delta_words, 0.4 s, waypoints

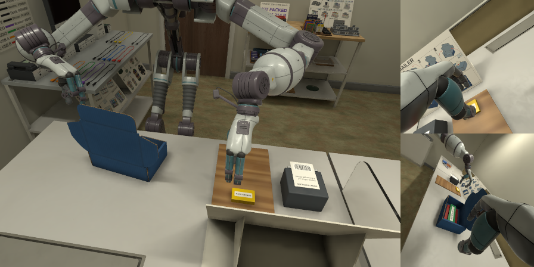R -443 484 814, 15 96 -25, 81 -26 -52, 44, tips 22 14 153, 22 102 155, 9 54 93. L 117 550 550, 0 100 -1, 15 1 99, 58, tips 21 -19 153, 30 -97 154, 6 -98 154. Base. Camera 681, 2 61 79, 100 -3 0

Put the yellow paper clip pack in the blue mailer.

R right 0 close 1t500500500i500499500m500500501 L right 42 down 20 near 31 ccw 1 close 1t500500500i500500501m500500500 B500500500
